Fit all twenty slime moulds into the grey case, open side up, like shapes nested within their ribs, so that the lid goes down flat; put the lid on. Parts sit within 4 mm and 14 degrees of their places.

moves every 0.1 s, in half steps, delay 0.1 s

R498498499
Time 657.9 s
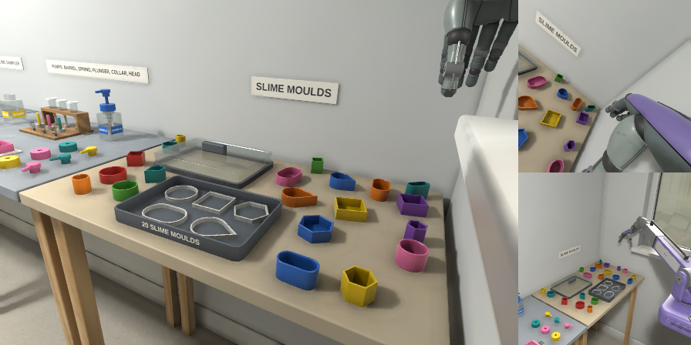C522 R562511356500600500548500588093t515490622i521603619m504605623r487605619l472601598e531467319

hold
Ri501500500r500493502l500498501
Ri502500500m501500500r500464501l501481507
Rm502500500r501442485l504457503
Rm502500500r503440464l509440482
Ri501500500r504463462l509453467
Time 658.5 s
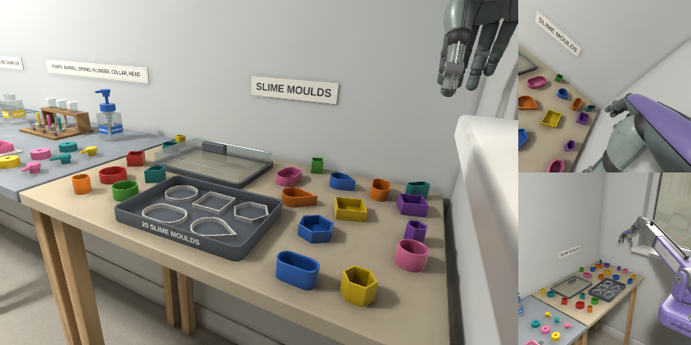C522 R562511356500600500548500588093t515490622i523603619m505605623r487569620l473581605e531467319

Rr503485473l507475471
Rr501498490l502495487
Rr500499495l501499498
R493498508500498500500r500499497l501499498
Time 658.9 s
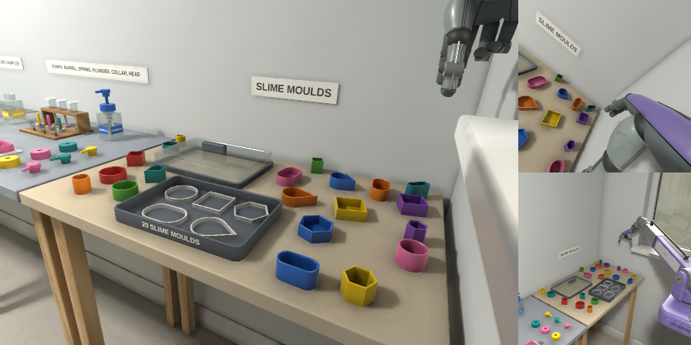C522 R562511356500600500548500588093t515490622i524603619m506605623r491533581l481533574e531467319

R483498523500496500500
R464498548500490500500r500499498l501499498
R443498575500484500500l501500498
R430502588500480500500t500504500i500497501m500496500
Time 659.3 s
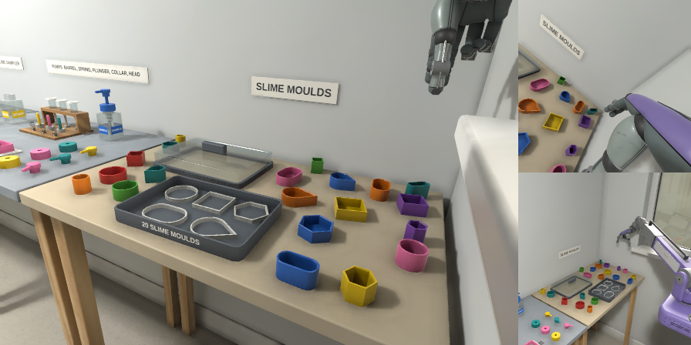C522 R559511361500600500545500589093t515490622i524603619m506605623r491532579l481532572e528467323

R425508584500478500500t500507500i500494502m500493500
R433528556502478501500t500510500i500491503m500490500
R445550521502476501500t500511500i500492502m500489500
R454574489502470501500t500510500i500491502m500489500
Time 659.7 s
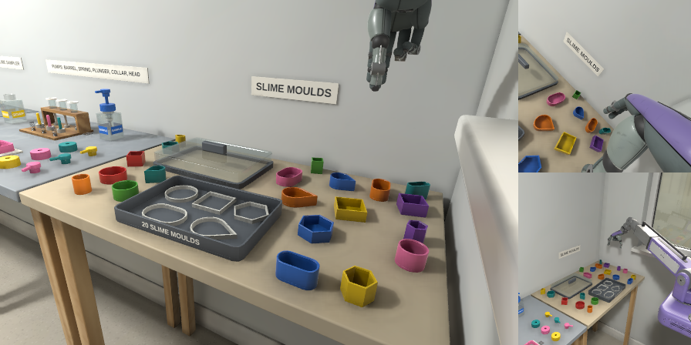C522 R544513377500600499531501595086t515497622i524597621m506598623r491531579l482532571e520469336

R455592469502464501500t500504500i500496501m500495500
R455600461500462500500t500503500i500497501m500497500
R456602459500462500500i500497500
R460602463500464500500t500502500
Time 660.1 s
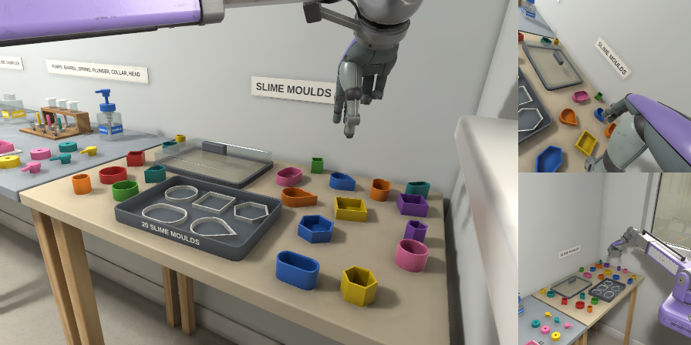C522 R535532373500600500507500600069t515505622i524590623m506589623r491531579l482532571e516484331

R469602468502470501500t500507500i500496501m500495500r500499498l501500499
R479598479500480500500t500499500i500500501m500499500r500500499l501500500
R488590487499488502500t500499500
R495570493
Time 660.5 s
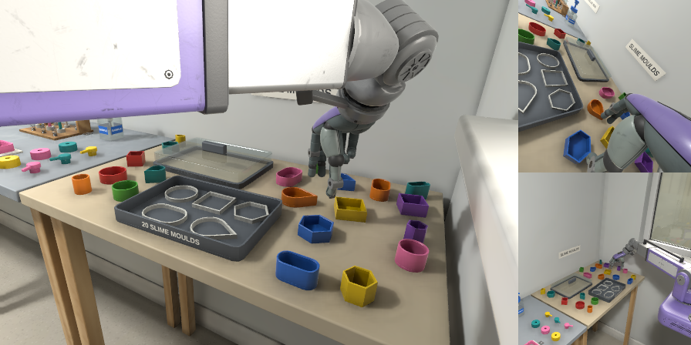C522 R528553367500600500486500599061t515510622i524586623m506586623r491531578l482532570e515503326

R498548496
R500524497
hold
hold
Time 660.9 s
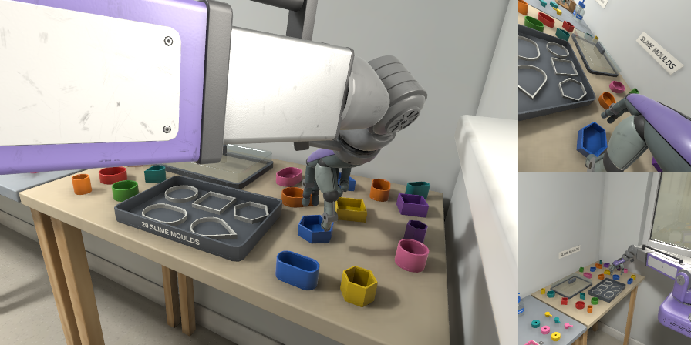C522 R527564366500600500483500599065t515508622i524587623m506587623r491531578l482532570e515512326

hold
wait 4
R498506499
R498516499t500502500i500502500m500498500
R498522499t500506500i500498500m500495500
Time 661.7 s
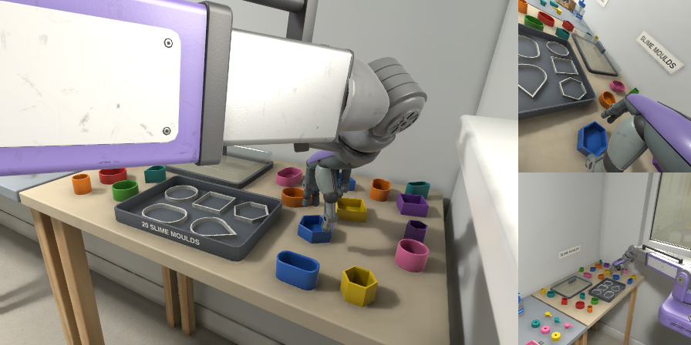C522 R527565366500600500484500599065t515508622i524587623m506587623r491531578l482532570e515512326

R498522499i500494500
R498514499i500491500m500495500
R500506500i500497500m500496500
Ri500497500
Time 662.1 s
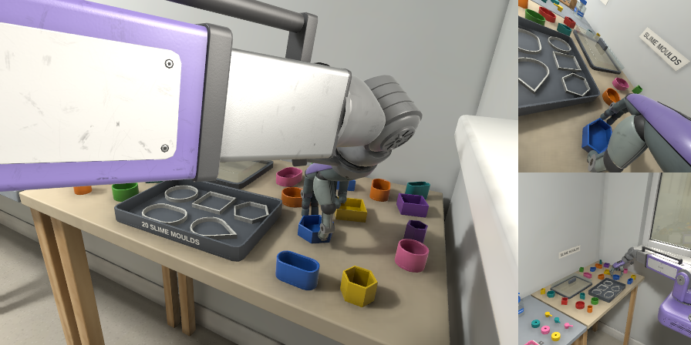C522 R527569366499600500484500599054t515513622i524582623m506582623r491531578l482532570e515516326

R497496500t500498500i500501500m500499500
R490482502501496498500t500503500i500498500m500498500r500499498l500500499
R477464509501490498500t500506499i500497500m500496499r500499496l501499496
R448442524500476500500t500507499i500496500m500495499r500499496l502499496
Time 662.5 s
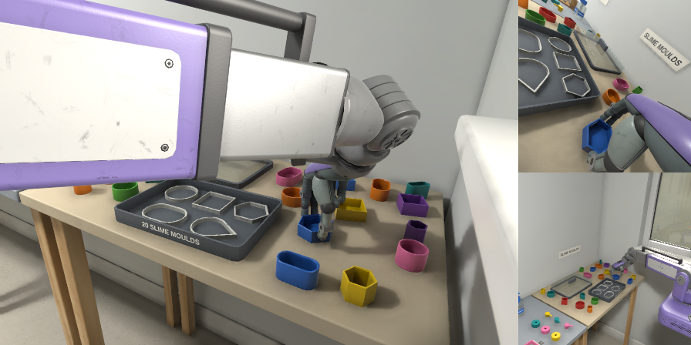C522 R526568366500600500483500598053t515512622i524581623m506580623r491531578l482532570e514515326

R419434539500462500500t500507499i499496500m500494499r500499496l502500496
R400452549500454500500r500499496l502500496
R396482550499452502500r500499496l501499496
R416514539500462503500i500497500r500499496l501499496
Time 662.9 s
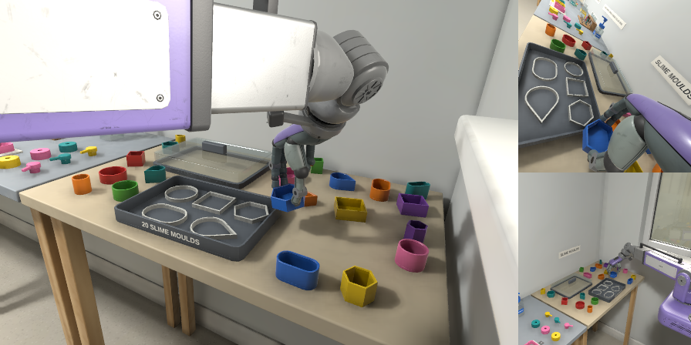C522 R512557373501600500460500592050t515513622i523579623m506579623r492530573l483531564e506506334

R447534525500474503500r500499496
R475538510r500499496
R492532503
R498516499r500500497l500501499
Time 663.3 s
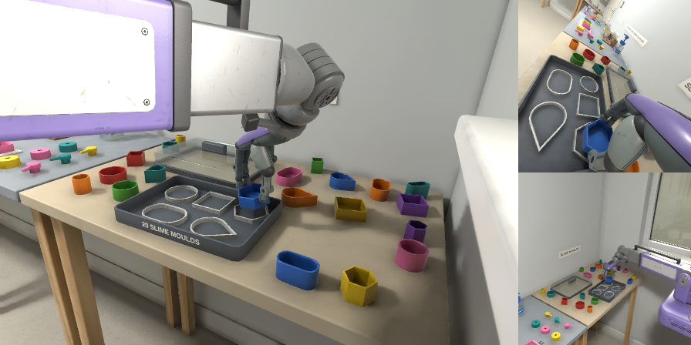C522 R499563379500600499442500582050t515514622i524579623m506579623r492529569l484530560e500510342

hold
hold
Rr500500497
hold
R501500498496498507500
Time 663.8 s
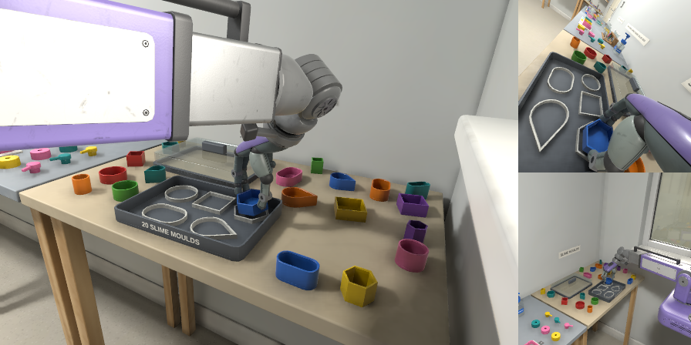C522 R499565380500600500443500582050t515514622i524579623m506579623r492529567l483531558e500512342

R504502498489498525500
R506502500487498528500
R504502501493500518500
R500506500498500506500t500503500i500498500m500498500r500500499
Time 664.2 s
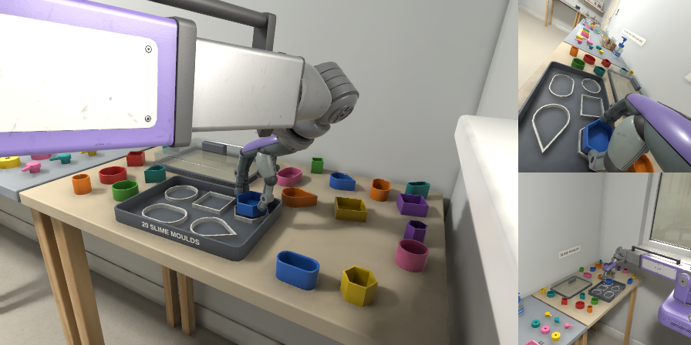C522 R499565379486599493442497581050t515514622i524579623m506579623r492529566l483531558e507514345

R498512499t501500500i500501500m501500500r500500501l501500500
R500512497t500499500m500501500r499500500l500500499
R501508498i500501500r500500499l499500500
Rt500499500i500501500m499501500r500500499l500500501
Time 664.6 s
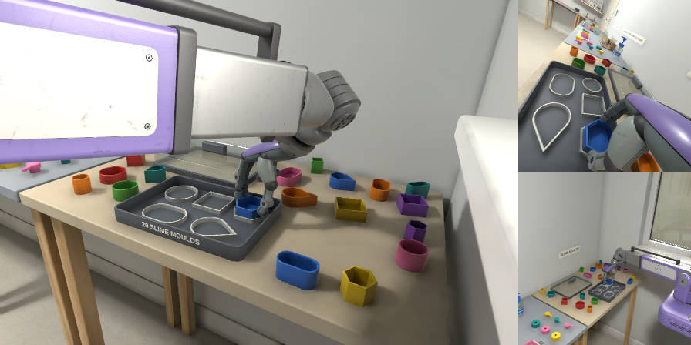C522 R499568379485599493442497581053t516512622i524580623m506580623r492529567l483531558e508516346

Rt500498500i500502500m500501500l500500501
Rt500497500i500503500m500502500
Rt500498500i500502500m500504500r500500503l500500502
Rr500502505l501499505
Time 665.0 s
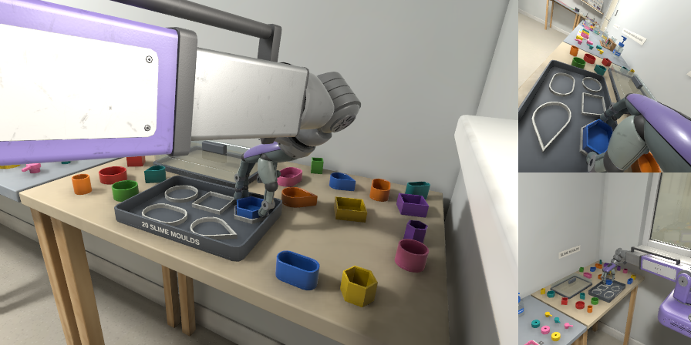C522 R499568379485599493442497581057t516510622i524583623m506582623r492529567l482531558e508517346

R498496499t499501500i500501500r500501506l500500505
R500482503497506497500r499502505l500500506
R502468507497516495500t500499500i500503500m500502500r499501503l500500505
R507466522498536493500t500495500i500506500m500505500r500501503l500501503
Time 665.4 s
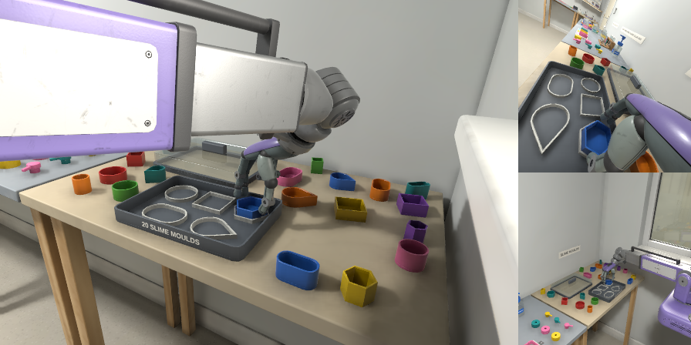C522 R499566380485599492444499583059t515510622i524584623m506584623r492530574l482531565e508515346

R514474541502556491500t500492500i500509499m500509500r500501503l500501503
R526486568503576490500t500490500i500510498m500510500
R538492588503588487500t500492500m500508500r500500502l500501502
R551496607502590486500i500504499l500501502
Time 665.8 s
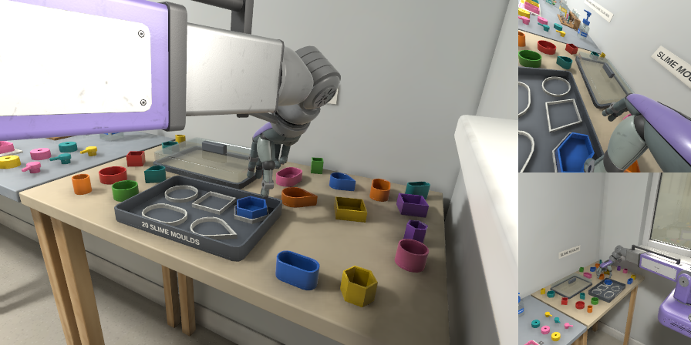C522 R504562391489599497485501599078t515501622i524594622m506594623r491532577l482531568e501510346

R557498618502588486500l500501502
R558500616500578487500
R553502604499562489500
R540510576499544492500l500500501
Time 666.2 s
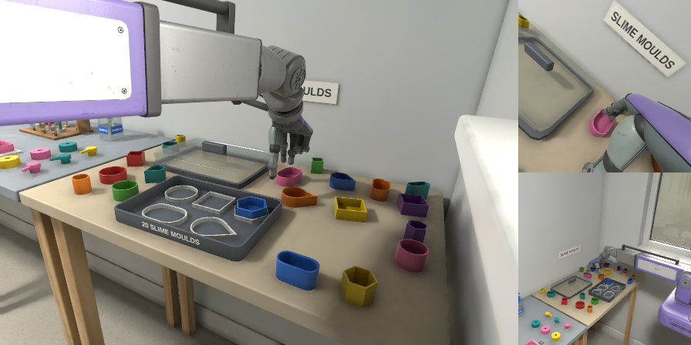C522 R515562414497600500542501591084t515498622i524597621m506597623r492531578l482532570e494509364

R525516548501526493500
R513514522501514496500
hold
hold
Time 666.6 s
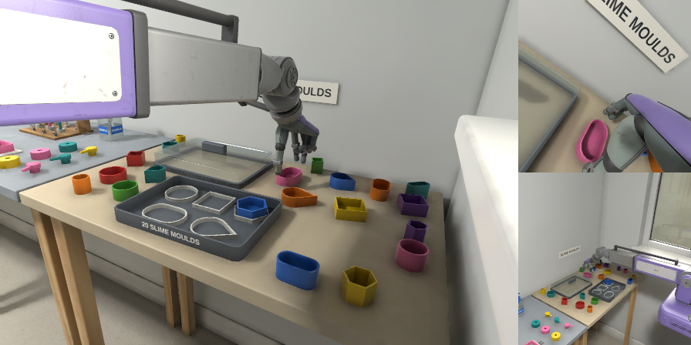C522 R520565423500600500557500582084t515498622i524597621m506597623r492531578l482532570e494512377

hold
hold
R500506497
R501516498500498500500i500498501m500499500
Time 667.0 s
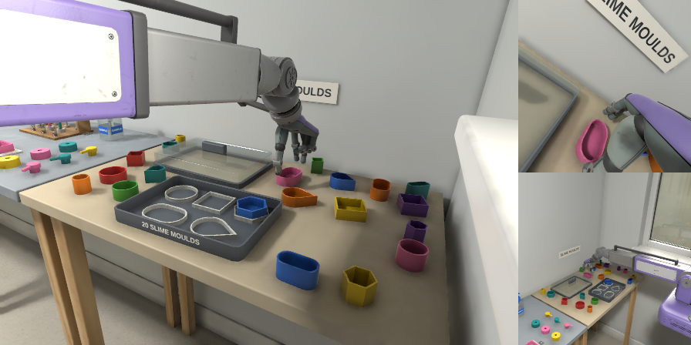C522 R520565423500600500557500582084t515498622i524597621m506597623r492531578l482532570e494512377

R501522498t500504500i500495501m500495500
R501522498t500507500i500492502m500492500
R500514497t500510500i500496501m500495500
Rt500503500i500497501m500496500
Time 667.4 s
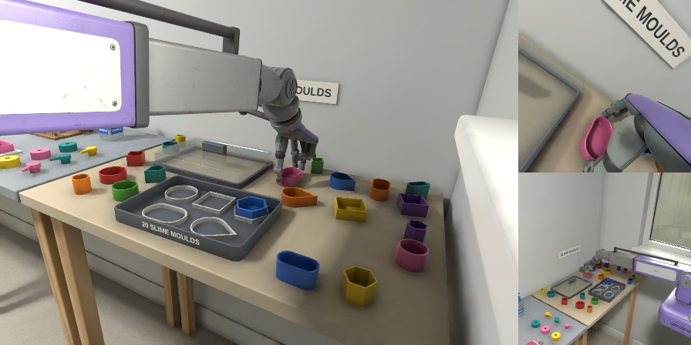C522 R520569423500600500556500583074t515502622i524591623m506591623r492531578l482532570e494516377

R498500499t500499500m501500500
Rt500503500i499494501m500497500r500499497l501500499
Rt501507500m500497500r500499496l501499496
R500496497t501508500m500496500r500499496l502499496
R500482497t501508500r500499496l502499496
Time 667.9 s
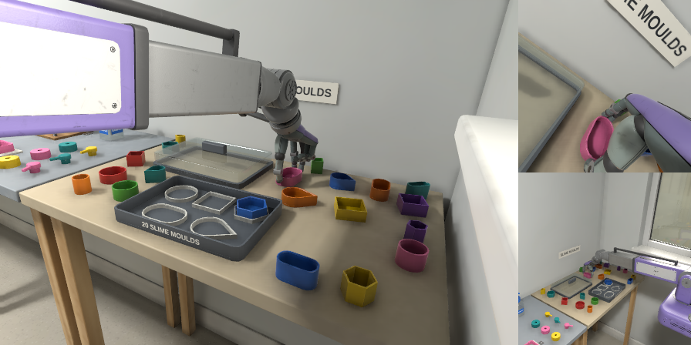C522 R520570423500600500556500583071t515503622i523589623m506589623r492531576l482531568e494517377

R497462495500504500500t500508500i500495500r500499496l501499496
R479440482500514500500r500499496l501499496
R458430463500528500500r500499496l501500497
R430446440500546500500t500507500i500495501r500499496l501500498
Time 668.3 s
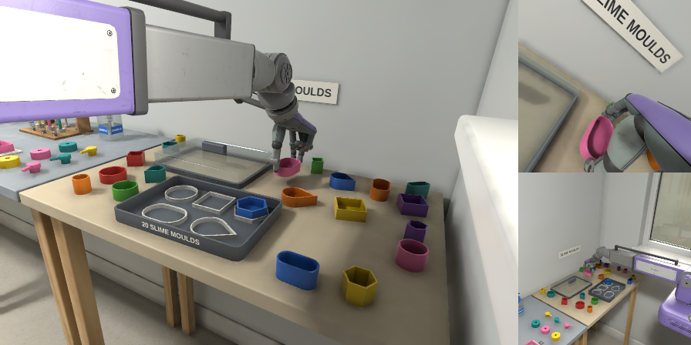C522 R517561421500600500562500579071t515503622i524589623m506589623r492529572l483530562e491511376

R409472425500562500500
R396490413500570500500r500500496l500501498
R393496410500572500500
R394500409499574502500
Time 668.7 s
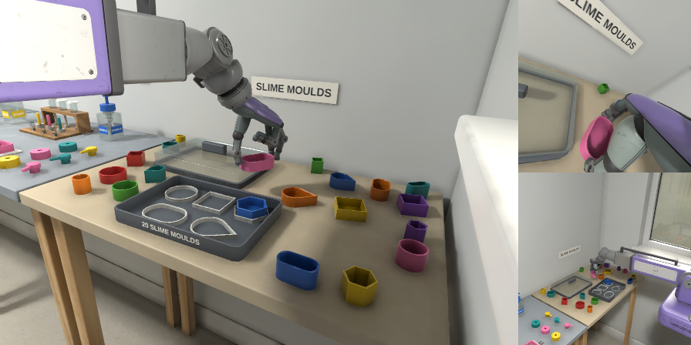C522 R499556405500600501589500546071t515503622i524589623m506589623r492529568l483531559e468505367

R394500409497574500500r500500497
R393502410497574500500
R394508412499572502500
R404526418497566503500
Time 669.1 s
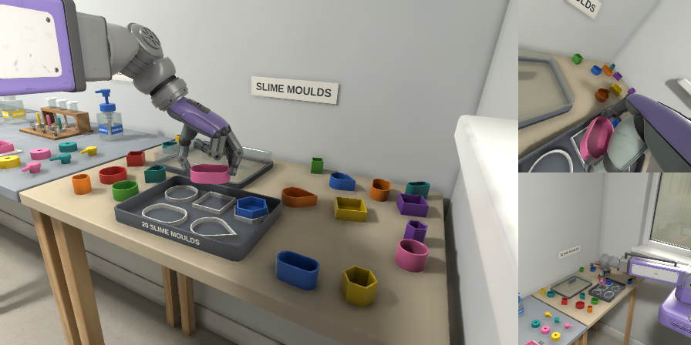C522 R477556387501600501600499495071t515503622i524589623m506589623r492529567l483531559e444505360

R418540430497558503500
R444540452496540502500
R468532473496522502500
R486520488
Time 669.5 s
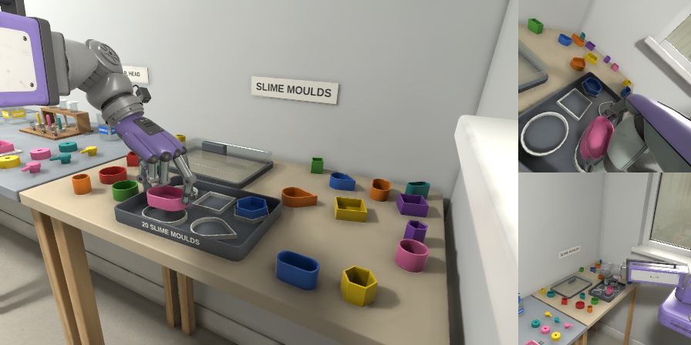C522 R462563374501600501592499460071t515503622i524589623m506589623r492529566l483531558e431510357

hold
hold
hold
hold
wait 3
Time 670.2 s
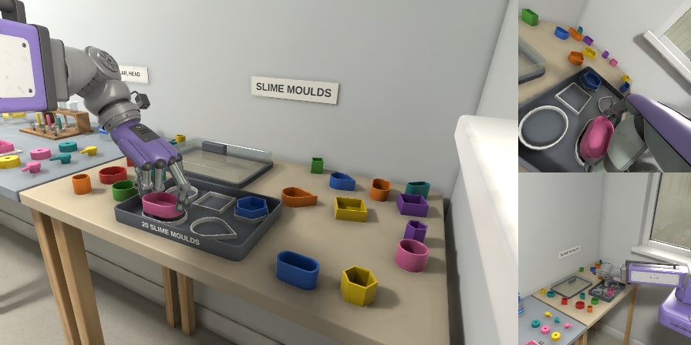C522 R461565374500600499591500459071t515503622i524589623m506589623r492529566l483531558e430512357

R503502497504500501500
R504506495507502501500t501506500i499497500
R504512495506502500500t500502500i500499500m500499500r500500499
R501516498t500499500i501500500m500501500r500500501l499500500
R500512500i500501500r499500500l500500499
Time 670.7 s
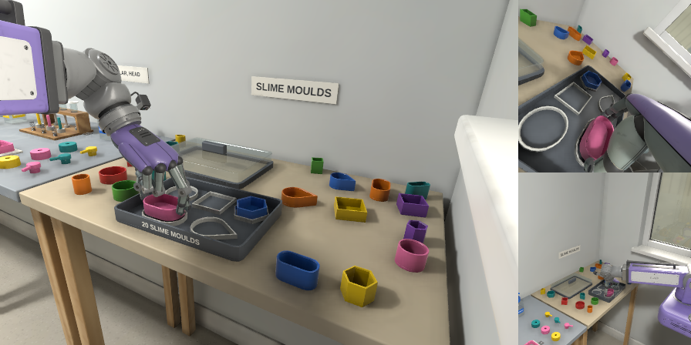C522 R461566373500600503591501458071t515503622i524590623m506590623r492529566l483531558e431513356

R501506498t500499500m500501500r500500499l501500500
Rt500499500i500501500m500501500r500500499l501500500
Rt500497500i500502500m500503500
hold
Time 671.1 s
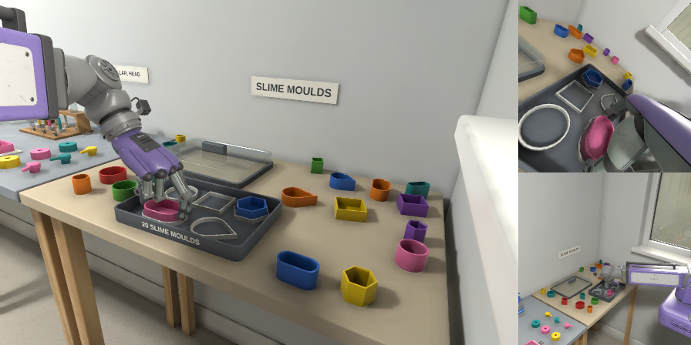C522 R461568374500600503591501458075t515501622i524591623m506591623r492529567l483531558e431514356

Rt500499500m500503500r500500502l500500502
Ri500501500r500501506l500500506
R501490498t500501500i500501500r499501506l499500505
R501476498498500499500i500501500r499501506l499501508
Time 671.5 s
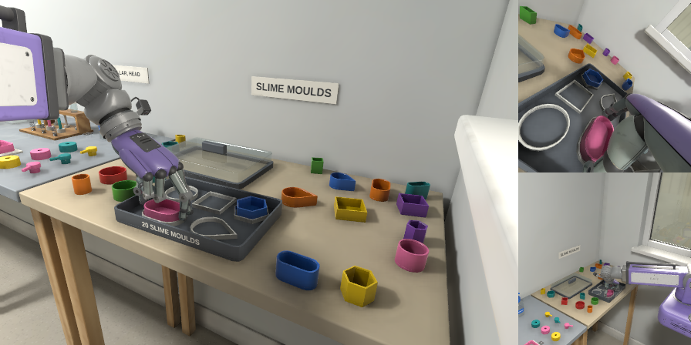C522 R461568373500600503591501458079t515499622i524593622m506594623r492529571l483531562e431514356

R496468505500496497500t500503500i499497501m500497500r499502506l499502508
R484474515498492499500t500505500m500496500l500501507
R463484534500484500500m500496500
R442494558500474500500m500499500l500500501
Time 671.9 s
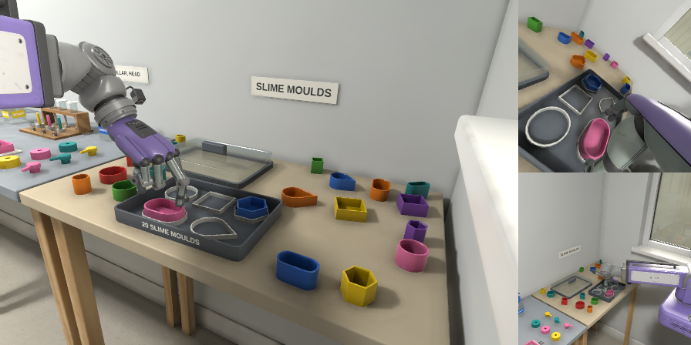C522 R459563376501600502592500462073t515503622i523590623m506591623r491531578l482532570e429511357

R424498577499464502500t500507500i500496501m500497500r500499496l501500497
R413500586499460502500t500501500i500499500m500499500r500500499l500500501
R409500591499458502500t500501500i500499500m500498500l500500501
R409498591500456500500t500498500i500502500m500501500r500500501
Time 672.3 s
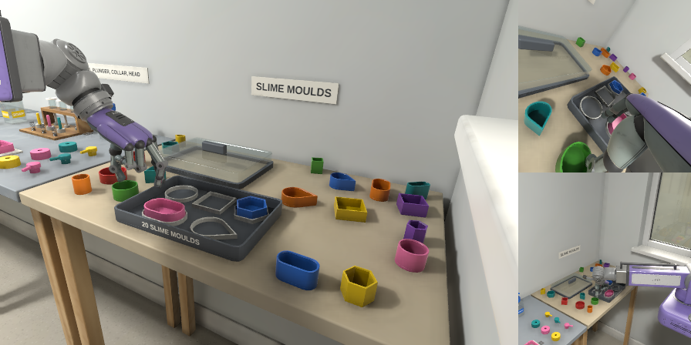C522 R442563392501600501599500486066t515507622i523588623m506589623r491531577l482532569e416510365

R409498591500456500500
R414498584500460503500m500501500
R430504569500468503500
R452510546502478501500
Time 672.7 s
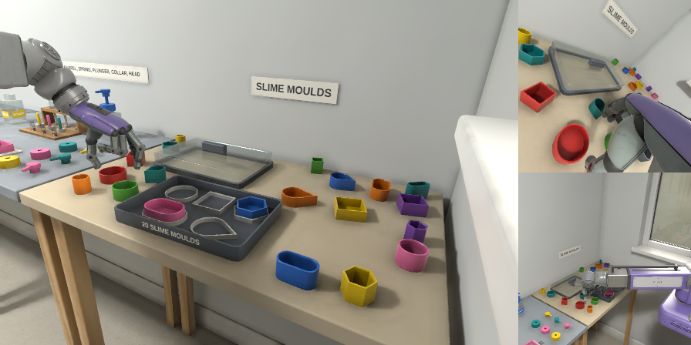C522 R424563410500600500599500515069t515506622i523590623m506590623r491531578l481532570e402510376

R473510525502486501500
R491504508
hold
R501500498
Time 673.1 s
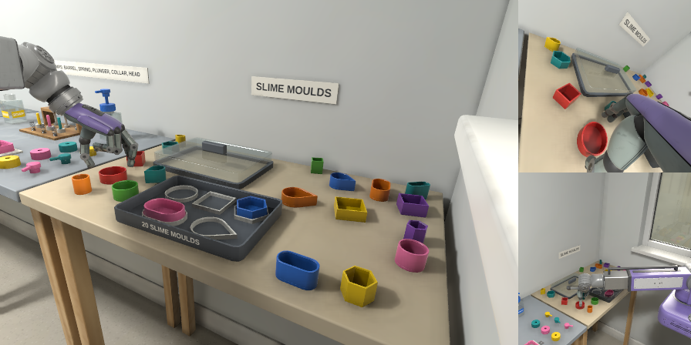C522 R419565415500600500597500524069t515506622i523590623m506590623r491531578l481532570e397512380

hold
hold
R503506500
R503516500t500502500m500499500
R503522500t500506499i500496500m500495499
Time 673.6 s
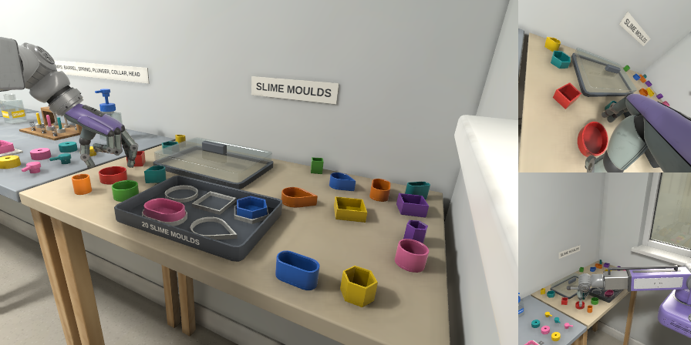C522 R419565415500600500597500523069t515506622i523590623m506590623r491531578l481532570e397512380

R501520498t500505500i500493501m500492500
R501514498i500495500m500495500
Ri500497500m500495500
Rt500501500
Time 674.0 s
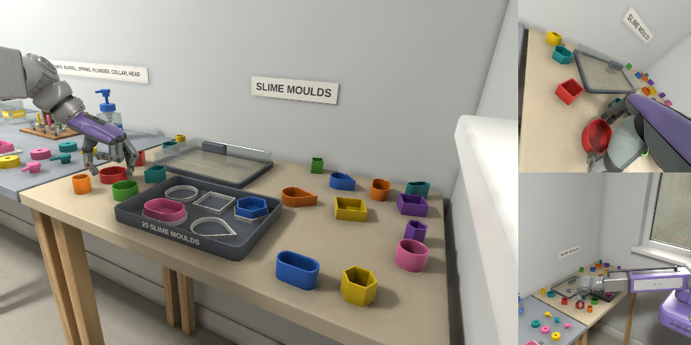C522 R419570415500600500597500523058t515511622i523584623m506583623r491531578l481532570e397516381

R503496497t500502500i500497500
R510482495t500504500m500499500
R523464488i500501500m500498500
R552444476t500507499i500499500m500495499r500499496l501500497
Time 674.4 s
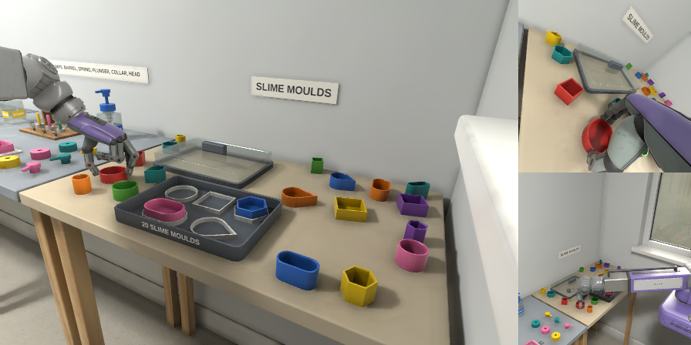C522 R420569415500600500597500523055t515512622i523582623m506582623r491531578l481532570e398515380

R582438463l502499496
R607456449t500507499i500497500m500494499r500499496
R619480444m500494499r500499496l502500496
R622494444r500499496l502500496
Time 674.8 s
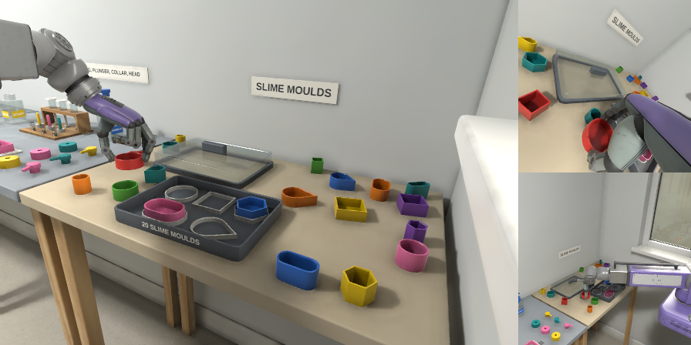C522 R435558408499600500597500524053t515513622i523582623m506581623r491530575l483531566e411506373

R617502447r500499496l501500496
R596516456r500499496l501500497
R570530468
R538534483r500499496l500500498
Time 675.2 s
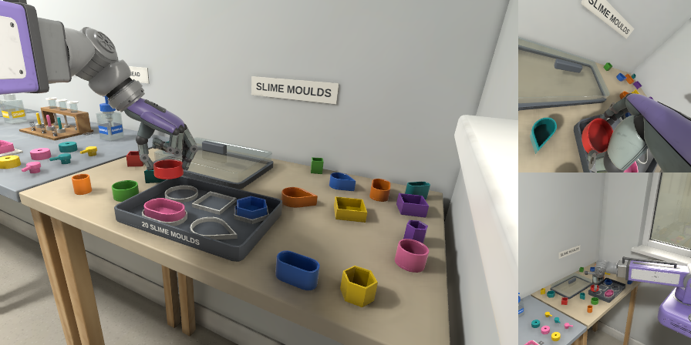C522 R458559398499600500597501524053t515513622i524582623m506581623r491529571l483531561e429507363

R516530493
R504518498
Rr500500497
hold
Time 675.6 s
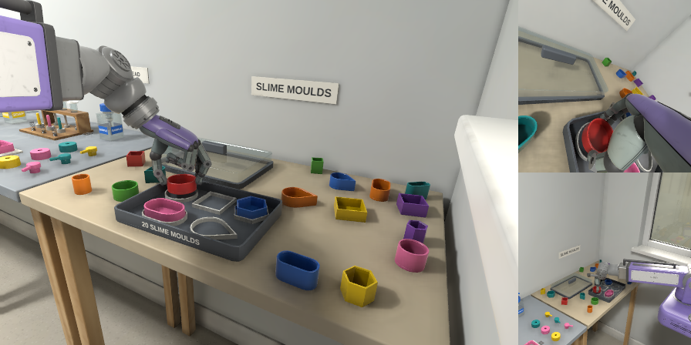C522 R463565396500600500597500524053t515513622i524582623m506581623r492528568l483531559e433512361

hold
R500502497503500497500
R497506497505500494500t500505500m500496500
R497512497t500502500i500499500m500499500r500500499
R500516497t500499500i500501500m500501500r500500501
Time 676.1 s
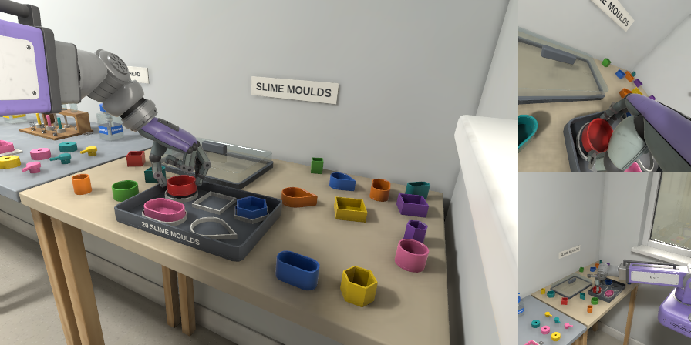C522 R463566396502600502597498523053t515513622i524582623m506581623r492528567l483531558e432513360

R501512498r499500500
R501506498t500499500i500501500m500501500r500500499
Rt500499500i500502500m500501500r500500499
Rt500497500i500503500m500503500
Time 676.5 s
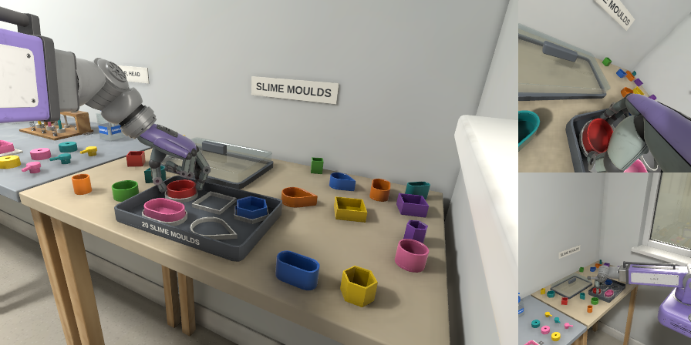C522 R463569396503600502597497523056t515511622i524583623m506582623r491528567l483531559e432516360

hold
Rm500503500r500500503l499501504
Rr500501506l499501505
R501490498499500502500i500501500l500500504
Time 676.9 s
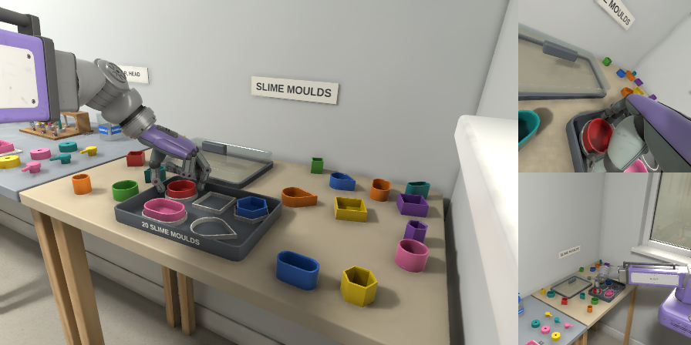C522 R463569396503600502597497523062t515509622i524586623m506586623r492528569l482531561e432516360

R501472498499500504500r500502507l500501508
R489464498500500506500t500501500i500499500m500499500r499502506l500501508
R464466496499500504500i500499500l500501506
R432476497499500502500r500501501
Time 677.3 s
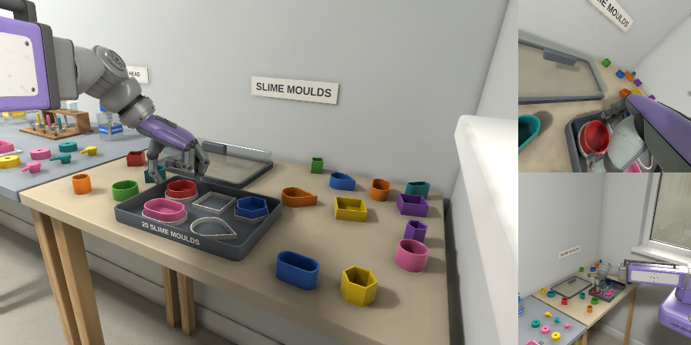C522 R461564396500600502597500523062t515509622i524586623m506586623r491531578l482532569e432512360

R403488496
R393498495498500499500
R406500496497500500500
R433504495
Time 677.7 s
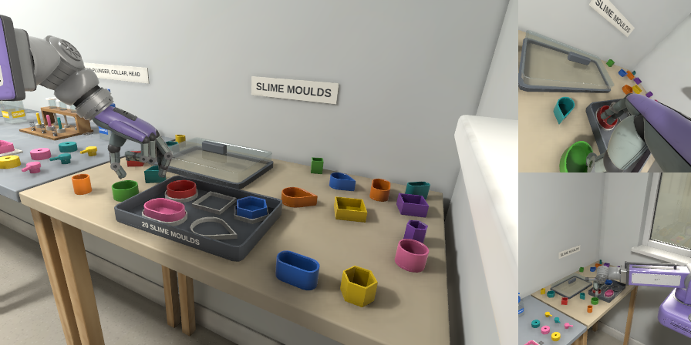C522 R442562395501600501597499523061t515509622i524585623m506585623r492531578l482532570e418509359

R466510497
R489512498
hold
hold
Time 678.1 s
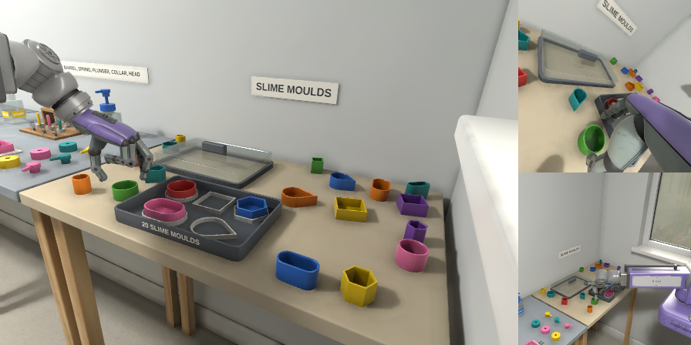C522 R435563395500600500597500523061t515509622i524585623m506585623r492531578l482532570e410511359

hold
R501508498
R501518498t500502500m500498500
R501522498t500505500i500496500m500495500
R501520498i500493500m500495500
